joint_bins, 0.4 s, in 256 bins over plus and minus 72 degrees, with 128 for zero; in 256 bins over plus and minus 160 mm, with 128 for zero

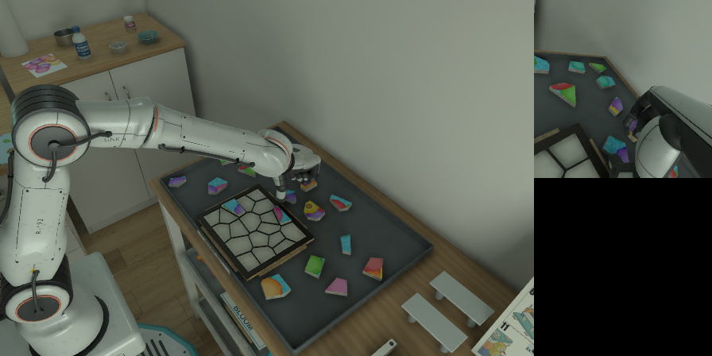R joints 9 18 106 42 36 -84, 692 11 28, 7 4 -100, 88 46 8, 38, tips 21 25 167, 21 108 169, 9 62 105, -14 57 93, -31 55 84. Torso joints 357. Base. Camera 194 -623 807, 41 61 -68, 82 -58 -3

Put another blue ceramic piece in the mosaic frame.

126 132 123 126 128 132 72 128 128 128 128 128 128 128 128 128 128 128 128 128 128 128 128 128 128 128
